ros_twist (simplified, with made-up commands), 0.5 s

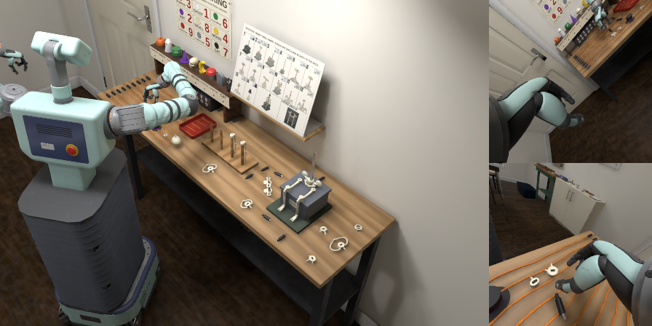R 531 -110 65, -37 9 -93, 23 97 0, 21, tips 12 16 105, 13 62 106, 6 37 62. L 404 425 250, 0 0 -100, -82 57 0, 14, tips 13 -21 105, 13 -58 106, 6 -37 62. Base. Camera -1194 -911 1409, 72 14 -68, 20 -98 1

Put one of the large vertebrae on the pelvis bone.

right_twist: {linear: {x: 0.013, y: 0.030, z: -0.020}, angular: {x: 0.01, y: 0.01, z: 0.12}}
right_gripper: {position: 0.021}
right_thumb: {thumb_x: 0.000, thumb_y: 0.000, thumb_z: 0.000}
right_index: {index_x: 0.000, index_y: 0.000, index_z: 0.000}
right_middle: {middle_x: 0.000, middle_y: 0.000, middle_z: 0.000}
left_twist: {linear: {x: -0.001, y: 0.000, z: 0.000}, angular: {x: 0.00, y: 0.00, z: 0.00}}
left_gripper: {position: 0.014}
left_thumb: {thumb_x: 0.000, thumb_y: 0.000, thumb_z: 0.000}
left_index: {index_x: 0.000, index_y: 0.000, index_z: 0.000}
left_middle: {middle_x: 0.000, middle_y: 0.000, middle_z: 0.000}
cmd_vel: {linear: {x: 0.000, y: 0.000}, angular: {z: 0.000}}
